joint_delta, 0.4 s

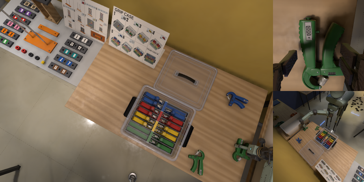R joints 57 98 -101 55 -77 85 -4, 806 -338 39, 1 0 -100, 2 -100 0, 76. Torso joints 606. Base. Camera 598 346 1090, 22 12 -97, 46 -89 0

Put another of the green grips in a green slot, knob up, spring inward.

R501488493504493485504500 B500500500
